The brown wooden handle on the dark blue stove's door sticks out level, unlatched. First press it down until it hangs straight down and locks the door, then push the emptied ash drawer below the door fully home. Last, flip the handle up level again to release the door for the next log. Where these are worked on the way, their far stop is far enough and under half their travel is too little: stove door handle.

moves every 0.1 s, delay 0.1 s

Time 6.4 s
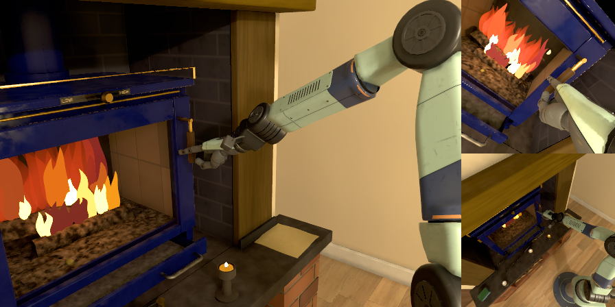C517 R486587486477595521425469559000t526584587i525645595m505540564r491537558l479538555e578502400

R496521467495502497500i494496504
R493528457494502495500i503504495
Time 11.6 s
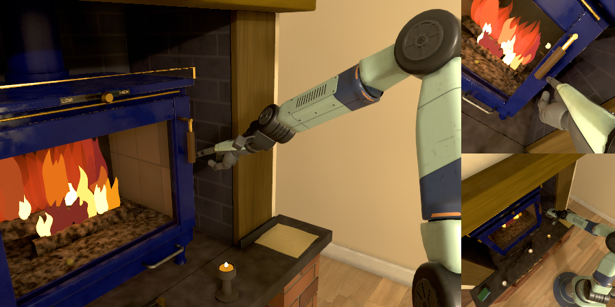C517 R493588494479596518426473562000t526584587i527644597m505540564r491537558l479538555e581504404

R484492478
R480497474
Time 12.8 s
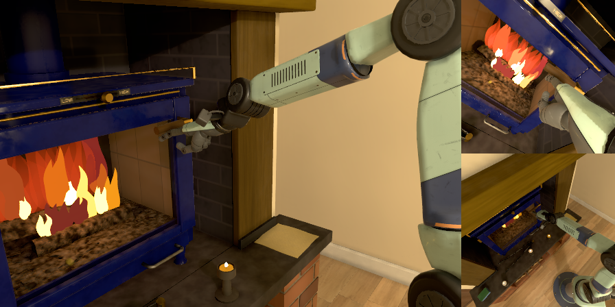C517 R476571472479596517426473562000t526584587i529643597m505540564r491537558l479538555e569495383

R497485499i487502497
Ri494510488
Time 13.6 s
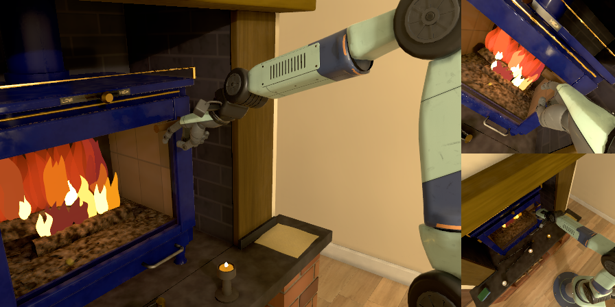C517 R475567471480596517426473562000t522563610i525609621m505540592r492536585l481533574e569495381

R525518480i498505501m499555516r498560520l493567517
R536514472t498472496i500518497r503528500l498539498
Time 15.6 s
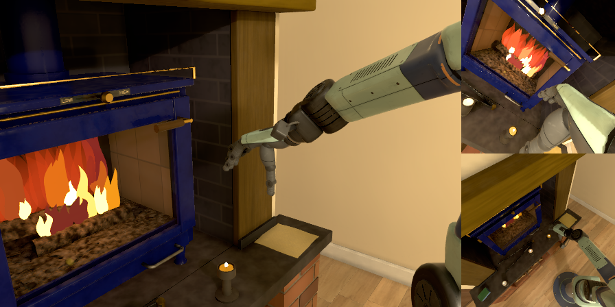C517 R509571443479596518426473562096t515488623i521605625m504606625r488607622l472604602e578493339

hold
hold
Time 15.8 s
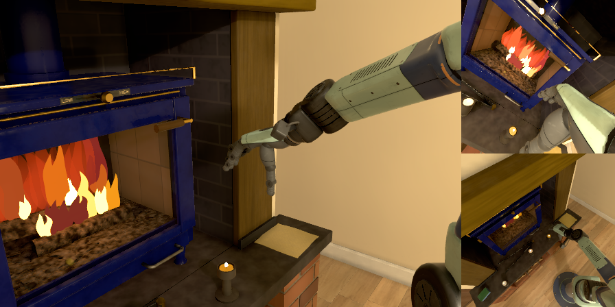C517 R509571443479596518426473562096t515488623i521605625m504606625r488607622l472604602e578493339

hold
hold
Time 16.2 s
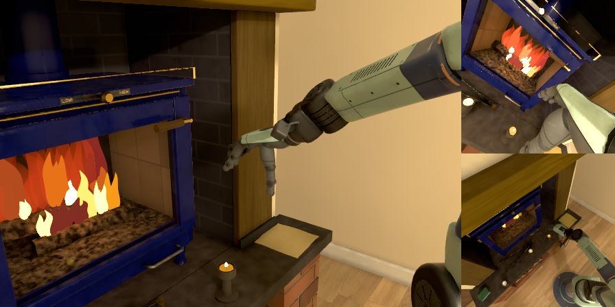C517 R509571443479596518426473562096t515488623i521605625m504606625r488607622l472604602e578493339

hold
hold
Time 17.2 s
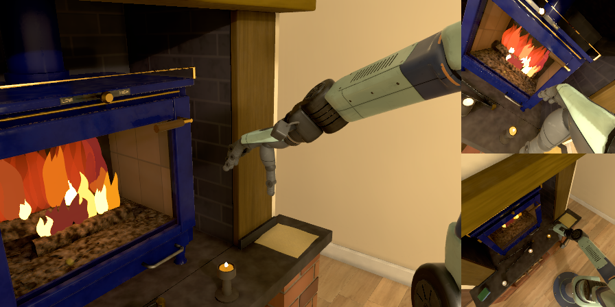C517 R509571443479596518426473562096t515488623i521605625m504606625r488607622l472604602e578493339

hold
hold
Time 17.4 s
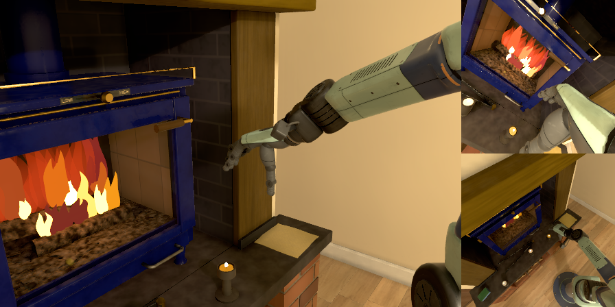C517 R509571443479596518426473562096t515488623i521605625m504606625r488607622l472604602e578493339

hold
hold
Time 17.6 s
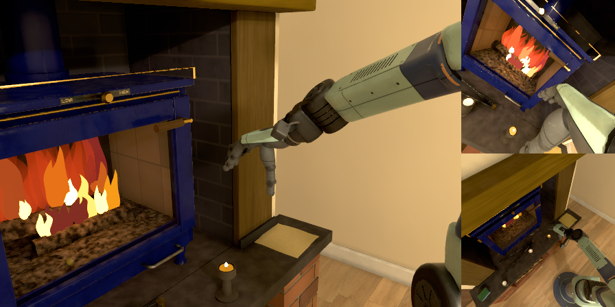C517 R509571443479596518426473562096t515488623i521605625m504606625r488607622l472604602e578493339

hold
hold
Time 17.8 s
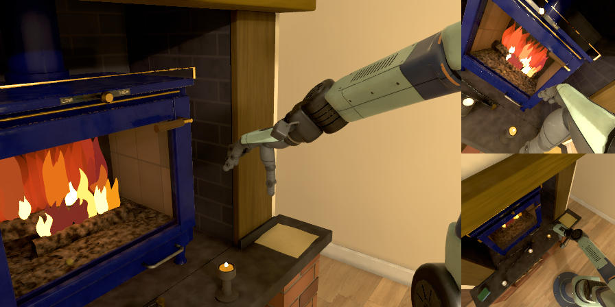C517 R509571443479596518426473562096t515488623i521605625m504606625r488607622l472604602e578493339

hold
hold
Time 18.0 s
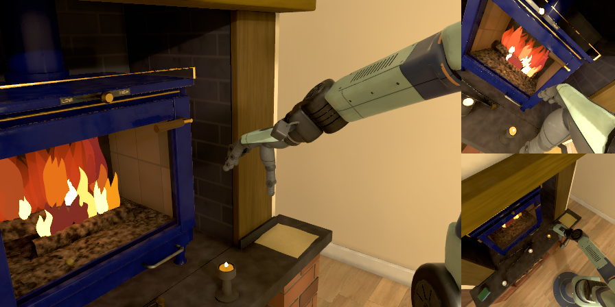C517 R509571443479596518426473562096t515488623i521605625m504606625r488607622l472604602e578493339

hold
hold
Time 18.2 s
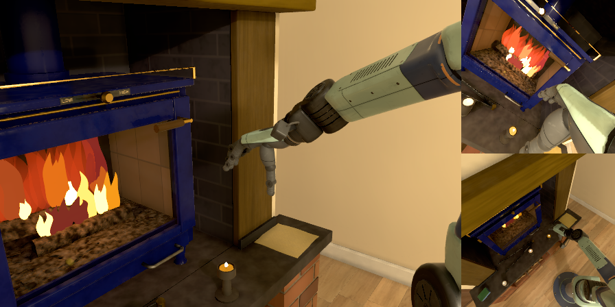C517 R509571443479596518426473562096t515488623i521605625m504606625r488607622l472604602e578493339

hold
hold
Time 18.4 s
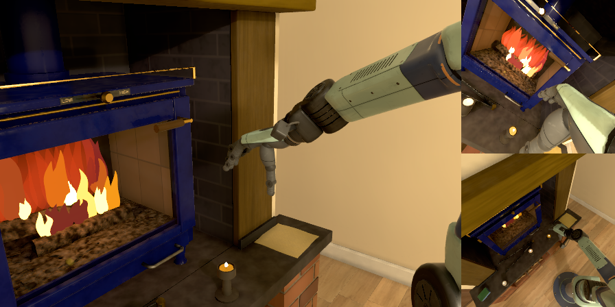C517 R509571443479596518426473562096t515488623i521605625m504606625r488607622l472604602e578493339

done
